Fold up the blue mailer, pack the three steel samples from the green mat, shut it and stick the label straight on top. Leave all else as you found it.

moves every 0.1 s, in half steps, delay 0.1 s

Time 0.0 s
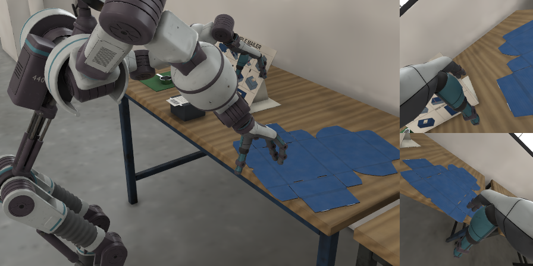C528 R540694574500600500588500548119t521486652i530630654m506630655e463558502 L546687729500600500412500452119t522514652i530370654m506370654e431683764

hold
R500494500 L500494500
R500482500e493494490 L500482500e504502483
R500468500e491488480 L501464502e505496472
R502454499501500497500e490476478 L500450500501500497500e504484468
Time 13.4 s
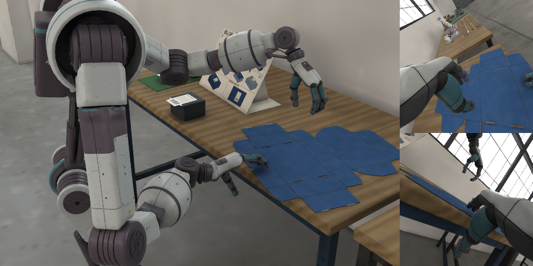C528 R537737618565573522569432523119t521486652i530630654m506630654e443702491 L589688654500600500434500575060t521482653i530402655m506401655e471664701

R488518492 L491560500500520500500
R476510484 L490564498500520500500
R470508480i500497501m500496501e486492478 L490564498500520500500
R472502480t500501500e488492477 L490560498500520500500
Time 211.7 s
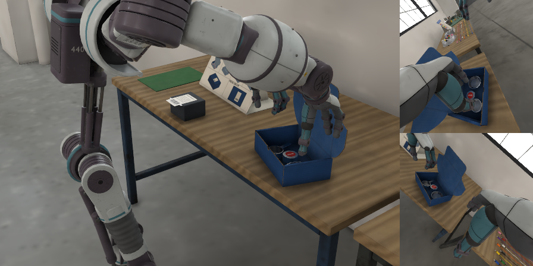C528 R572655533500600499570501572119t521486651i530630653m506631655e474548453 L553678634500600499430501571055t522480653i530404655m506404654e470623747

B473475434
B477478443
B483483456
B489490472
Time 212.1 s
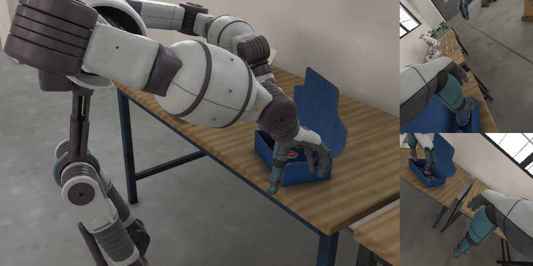C528 R549656489500600501582499557119t521486651i530630653m506631655e438549431 L549678593500600501445500583055t522480653i530404655m506404654e490622720

hold
hold
hold
hold
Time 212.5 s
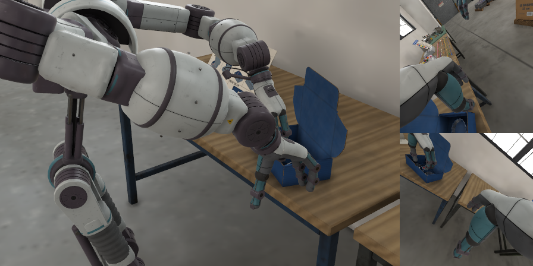C528 R542656480500600501585499553119t521486651i530630653m506631655e428549427 L547678583500600501449500586055t522480653i530404655m506404654e494622713

hold
hold
hold
hold
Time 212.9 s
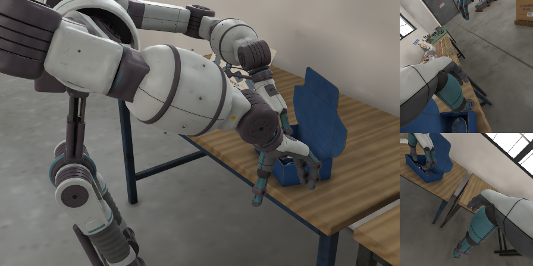C528 R542655481500600500585500553119t521486651i530630653m506631655e429549427 L548678584500600500449500586055t522480653i530404655m506404654e494622713

hold
hold
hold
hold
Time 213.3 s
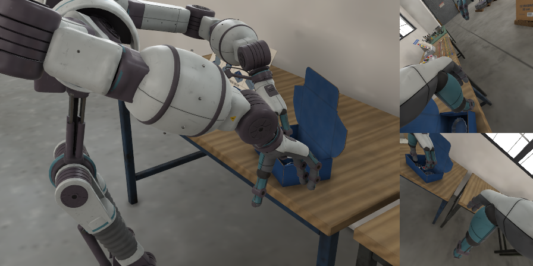C528 R542655481500600500585500553119t521486651i530630653m506631655e429549427 L548678584500600500449500586055t522480653i530404655m506404654e494622713

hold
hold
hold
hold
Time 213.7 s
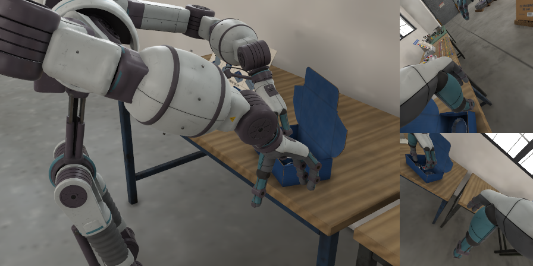C528 R542655480500600500585500553119t521486651i530630653m506631655e428549427 L548678584500600500449500586055t522480653i530404655m506404654e494622713

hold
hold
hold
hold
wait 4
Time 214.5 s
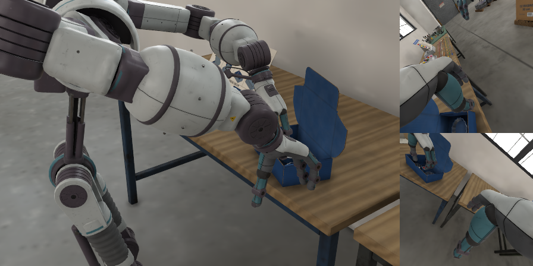C528 R542655480500600500585500553119t521486651i530630653m506631655e428549427 L548678584500600500449500586055t522480653i530404655m506404654e494622713

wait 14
R502500506500498500500t500503501i500498501m500499500 L501500506500502500500
R515502530501484497500t500510502i500491502m500496500 L511494541498512496500
R528504560502470495500t500513502i500488502m500492500 L522486580499522492500
R536504578503464492500t500513501i500487501m500490500 L528482604497526488500
R539502579503464492500t500511500i500490500m500490500 L527484606495528489500
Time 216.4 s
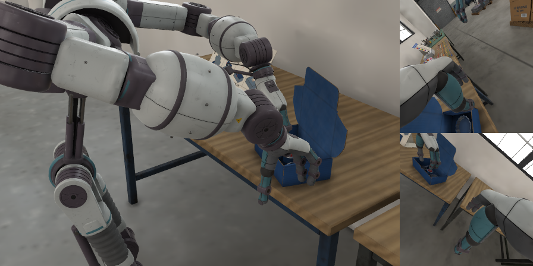C528 R545656486502600501578498562108t521495653i530621655m506626655e432554425 L550677592503600499456502590055t522480653i530404655m506404654e490620719

R538502577503464492500t500510499i500491499m500490500 L526486604496528491500
R537504575503462492500t500510500i500491500m500489500 L527484602498528490500e451484548
R537506575503462492500t500510500i500490500m500489500 L529484601498528490500e455488541
R537504575503464492500t500510500i500490500m500489500 L529484601498528490500
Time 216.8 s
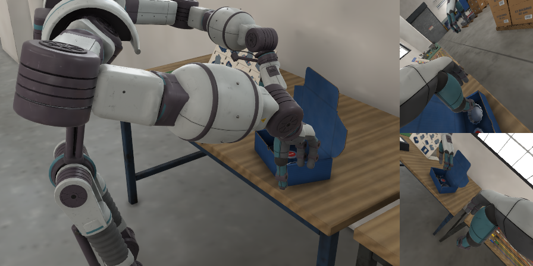C528 R553656503507600504559493581081t521509653i529608655m506613655e445569423 L556673614511599495475508597055t522480653i530404655m506404654e478617732

R536506578503464492500t500508500i500491500m500490500 L527488602498528490500
R538504577503464492500t500502500i500496500m500495500 L528484604498528490500
R538504577503462492500t500502500i500497500m500495500 L528484604498528490500
R537504575503462492500t500499500m500499500 L528486604500528489500e480496515
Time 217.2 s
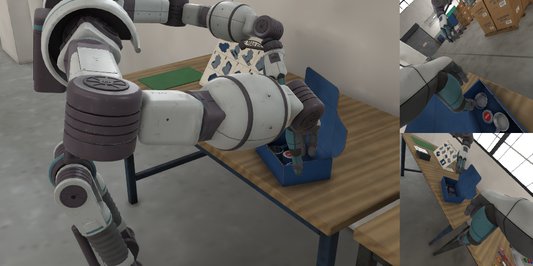C528 R561657519511599508534488593060t521518653i529597655m506600655e461583424 L562670635518598489496511599055t522480653i530404655m506404654e469618738

R537504575503464492500t500504499i500495499m500498499 L528486604500528489500e485492511
R539504575503464492500t500501500i501500500m500497500 L529482603500528489500e492494506
R537504575501464493500t500503500i500499500m500498500 L529484601498528490500e498496501
R537506575501464493500t500500501i500502500m500498500 L529488601499526492500e506496498
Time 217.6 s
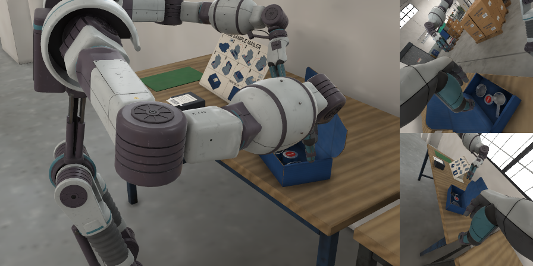C528 R569658536514598514507485599055t521520653i530594654m506598654e478598430 L568666656523596483517513598055t522480653i530404655m506404654e465617741

R539504575502464490500 L534488594500524491500e517494493
R539504575502464490500t500499500 L545494579501522493500e531494482
R537506575501464493500 L567504543500514496500e558496462
R539504575501462493500 L581510511502506499500
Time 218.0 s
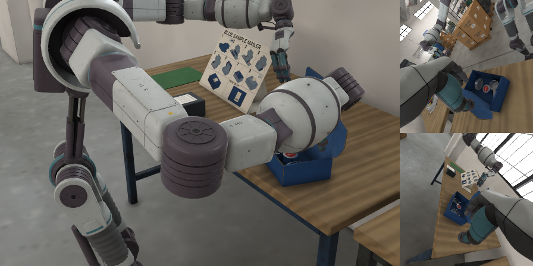C528 R577659552516597519480484597055t521520654i530595654m506596654e496611441 L575663676526594477536513593055t522480653i530404655m506404654e468617739

R539504575503462492500 L559512494504502500500
R539506575503464492500
R535502576503464492500 L502500499
R534500579500464491500e571518589
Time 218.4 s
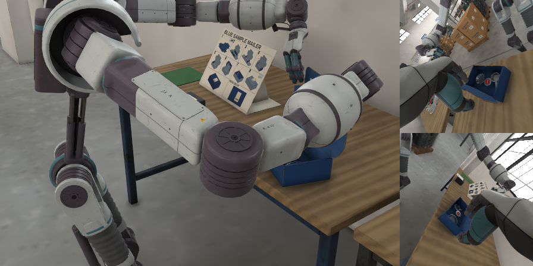C528 R585660568514596526453484587055t521520653i530596654m506596654e513621457 L586665677525594476539513591055t522480653i530404655m506404654e478617732

R536504578500464491500e570512592
R540506576500464491500e566510596
R543510573501466493500e561510600
R549504573501472493500e556502604
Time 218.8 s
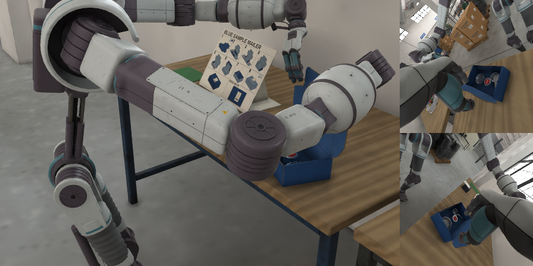C528 R592661584512594531431486571055t521520653i530596654m506596654e527625477 L585665677526594477538512592055t522480653i530404655m506404654e478617732

R559510570500482496500e553498606
R565516564499492498500e546494600
R544514540499498498500
R520504515
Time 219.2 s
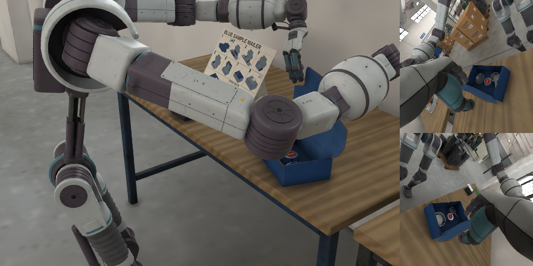C528 R604663599510594534420487559055t521520653i530596654m506596654e538625500 L586665677526594477538512592055t522480653i530404655m506404654e478617732

hold
hold
hold
L501502502
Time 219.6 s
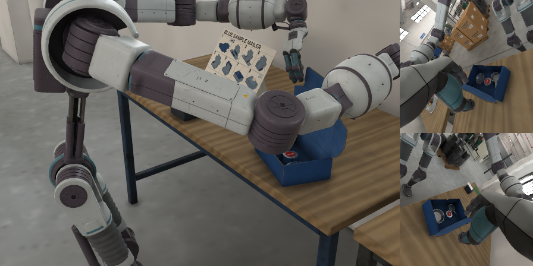C528 R607663601511594533420488559055t521520653i530596654m506596654e539625502 L586665677526594477538512592055t522480653i530404655m506404654e478617732

L502504504
R503502501 L503504503
hold
hold
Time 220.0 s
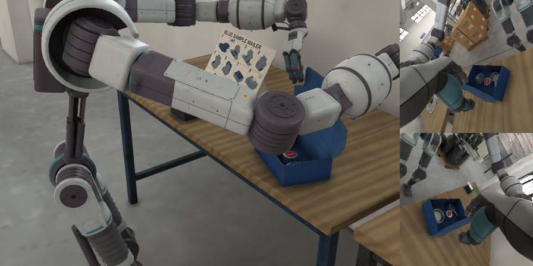C528 R607663601511594533420488559055t521520653i530596654m506596654e539625502 L586666677526594477538512592055t522480653i530404655m506404654e478617732

hold
hold
R501528502 L499528498
R498554501 L500554496
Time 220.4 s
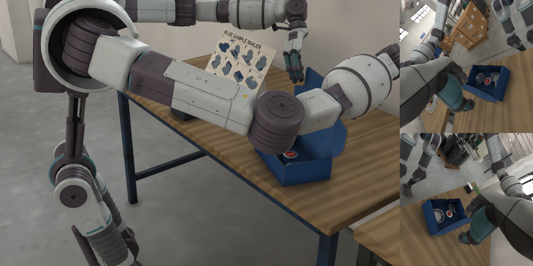C528 R607663601511594533420488559055t521520653i530596654m506596654e539625502 L586665677526594477538512592055t522480653i530404655m506404654e478617732

R496568502500504500500 L499566492498496501500
R496552502500510500500 L499550492500488500500e485520506
R493532503498520501500 L494532492501478502500e475508517
R485522505498528501500 L491520489501472502500
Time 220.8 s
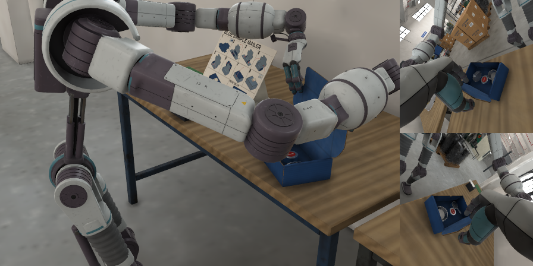C528 R607675601512594533423488562055t521520653i530596654m506596654e537630502 L586677676526594478535512593055t522480653i530404655m506404654e477622731

R483514505499534503500e478508455 L488514488501466502500
R485508505499538503500 L490508487499462503500
R486504504497538503500 L491504489500462504500
R485506506498538505500 L491504489499462507500m499500500
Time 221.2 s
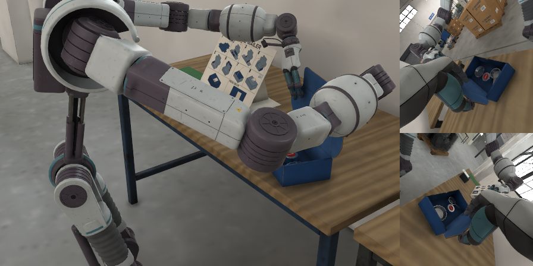C528 R604678602517595528439488579056t521519653i530596654m506596654e533632494 L584680674529595485512512599055t521480653i530404655m506404654e470623736

R488502507499538507500t501501500 L493502488498462505500
R486502508499538507500t501502500 L494502485498462505500e475486522
R487502510499538507500t502502500m499501501 L493500483499462507500e480480520
R486502513499538507500t502503500 L495500483497462508500t502498501m499499501e483482516
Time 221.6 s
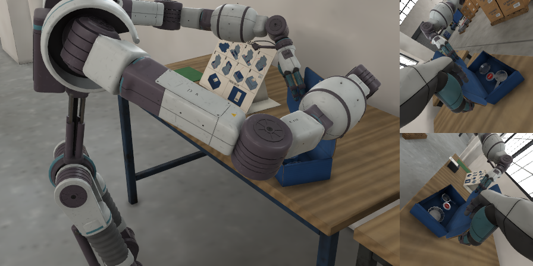C528 R601678603520596520464488592056t520519653i530596654m506595654e530632487 L582680671527596493484512598056t520481653i530404655m506405654e463621741

R485500515500538509500 L495500478495462509500m499498501e488484512
R483500521500538509500t503503500 L495500474495464509500t503497500
R483500525500538509500 L497500468495464509500m500497500
R481500532500536511500t503503500 L500500465495464509500
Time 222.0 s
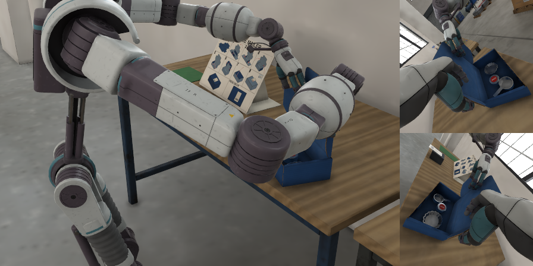C528 R598679606518597513491488599056t520519653i530596654m506595655e528631483 L581680667522598497458512590056t520481654i530404655m505405655e461618743

R483498540501530508500m500502500 L506500458494470507500t503498500
R486500543501522506500t503502500e512496517 L511500454495478504500
R490500542502512504500 L512500458497486503500t504498500
R493496529t503502500 L509498470e519492489
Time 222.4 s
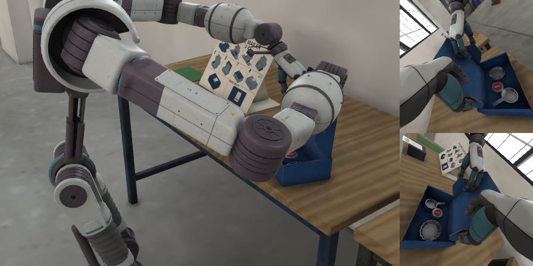C528 R594679613514598510513488598055t521520653i530596654m506596655e529630484 L581680659517598498439512578055t521480653i530404655m506405654e464616742

R498486496500498500500 L497486503502502499500
R505470461t501501500i500499500m500498500 L485468537501504497500t501499500i500502500m500501500
R509452441500506500500t499500500i500495500m500494500 L478452555498496501500t498499500i500505500m500506500
R509440441502514504500i500492500m500491500 L479442557495486504500t498500500i500509500m500509500
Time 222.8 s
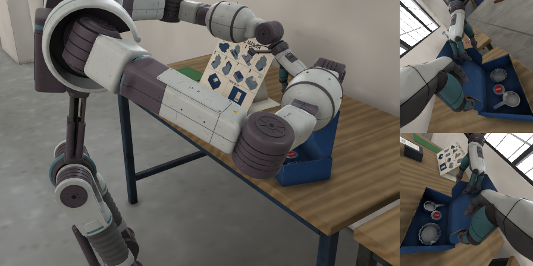C528 R594676613514599510514488598055t523520653i530595654m506596655e530629484 L581677659517598499438512578055t523480653i530404655m506403654e463614743

R514440448505522511500i500490500m500490500 L486440552491476508500i500510500m500511500
R516452456505528517500i500490500m500489500 L492452547485472511500i500511500m500511500
R518476466510530522500t500507499i500499499m500499499 L499476538480472513500t500493499i500502499m500500499
R519494474515526524500t500514499i500497499m500499499 L503496532476474515500t500498500i500501500m500501500e482498510
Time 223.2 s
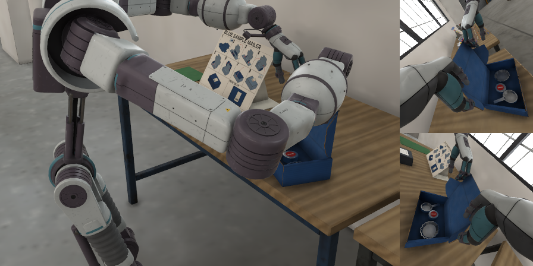C528 R596664602509599511529487595044t522520653i530584654m506584655e526624476 L577665670513599494427514567043t522480653i530416655m506416655e455609748

R517508479516524528500t501518498i500494499m500498499 L503508527474476516500t500496500i500502500m500503500
R517508479516524528500i500493499e487504486 L505506526473476514500t500495500m500504500
R515508480516524526500t500509498i500494499m500495499 L504506524473476514500t500491500m500503500
R513508479517524525500t500506498i500495499m500495499 L502508525471476515500t500494500
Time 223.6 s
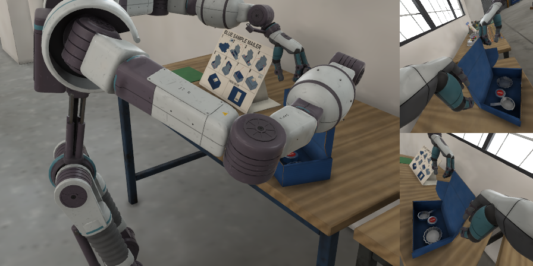C528 R599664598493597522549484586022t523537652i530578653m506581653e524625472 L578665675505597478414516549035t522474653i530419655m506419654e451610750

R513512479517524525500t499494502i500503502m500500501 L500512524471476515500t500495500
R515510478517524525500i500506502m500503502 L502510525472476512500t500495500
R515508480516524526500t499499501i500501500m500501500 L502508525472476512500t500495499i500503499m500502499
R513512479516524526500t500499501i500501500m500501500 L502510525473476514500t499499500i501500500m500499500
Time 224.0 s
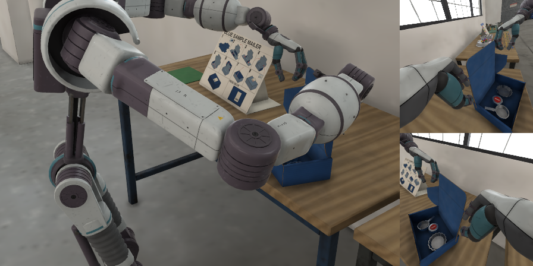C528 R601665594480591536565485574023t522536652i530579654m506580654e521627470 L578667679501591459406515530026t522467653i529420654m506420654e447613751

R514508481517524525500t500502500i500499500m500499500 L501510523471478515500t500499500i501500500m500501500
R514510481517524525500t500505499i500497500m500498500 L501508523471476515500t500495499i500502500m500501500
R514510481517524525500t500500501i500501500m500500501 L501512523473476514500t500499500i500499500m500499500
R513514484517524525500t500498501 L503512523472476512500m500499500e483508505
